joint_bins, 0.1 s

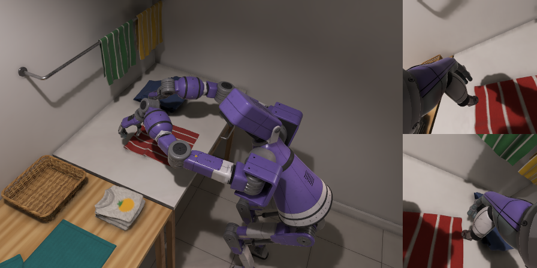R joints 132 16 -83 55 57 -82 63, 740 -122 918, 0 2 -100, 91 -41 -1, 43, tips 15 17 124, 21 76 125, 4 76 125, -13 77 122. L joints 131 13 -82 53 56 -83 63, 741 100 917, 0 -2 -100, -92 -40 1, 44, tips 15 -18 124, 21 -76 125, 4 -76 126, -13 -76 122. Torso joints 265. Base. Camera -8 1027 2032, 27 -67 -69, -90 -42 5

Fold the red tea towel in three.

126 129 130 126 130 135 116 118 128 127 128 128 129 128 128 128 128 128 129 128 127 128 130 126 130 134 116 118 128 128 128 128 128 128 128 127 128 128 127 128 128 128 128 128
